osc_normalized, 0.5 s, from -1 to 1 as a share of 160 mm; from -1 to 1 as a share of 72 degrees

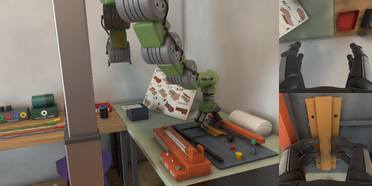R 500 147 18, 1 0 -100, -100 -5 -1, 25, tips 18 -21 130, 18 20 131, -18 20 131, -18 -21 131. L 184 770 329, 5 25 -97, -99 12 -2, 126, tips 18 74 147, 18 -74 147, -18 -74 147, -18 74 147. Base. Camera -116 -852 472, 25 94 -22, 96 -27 -6

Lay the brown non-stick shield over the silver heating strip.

[-0.007, -0.002, 0.072, 0.000, 0.000, 0.000, 0.87, 0.000, 0.015, -0.003, 0.000, -0.016, -0.007, 0.000, -0.019, -0.009, 0.000, 0.022, -0.009, 0.000, 0.000, 0.000, 0.000, 0.000, 0.000, -1.00, 0.000, 0.000, 0.000, 0.000, 0.000, 0.000, 0.000, 0.000, 0.000, 0.000, 0.000, 0.000, 0.000, 0.000, 0.000]
